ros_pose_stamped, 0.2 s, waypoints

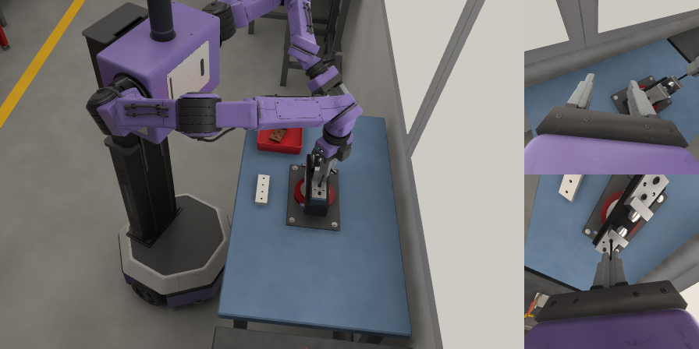R 582 -21 1061, 0 0 -100, 33 94 0, 4. L 532 204 1085, 80 -18 -58, -21 -98 0, 60. Base. Camera 761 -841 1980, -26 59 -76, 87 48 7
right_pose: {position: {x: 0.5815, y: -0.0210, z: 1.0612}, orientation: {x: -0.170, y: -0.986, z: -0.001, w: 0.001}}
right_gripper: {position: 0.0044}
left_pose: {position: {x: 0.5323, y: 0.2044, z: 1.0848}, orientation: {x: 0.883, y: -0.095, z: 0.458, w: 0.051}}
left_gripper: {position: 0.0598}
base: {forward: 0.0000, left: 0.0000, turn_left: 0.000}

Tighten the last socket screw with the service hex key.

right_pose: {position: {x: 0.5810, y: -0.0228, z: 1.0601}, orientation: {x: -0.288, y: -0.958, z: -0.001, w: 0.001}}
right_gripper: {position: 0.0004}
left_pose: {position: {x: 0.5325, y: 0.2043, z: 1.0848}, orientation: {x: 0.883, y: -0.095, z: 0.457, w: 0.051}}
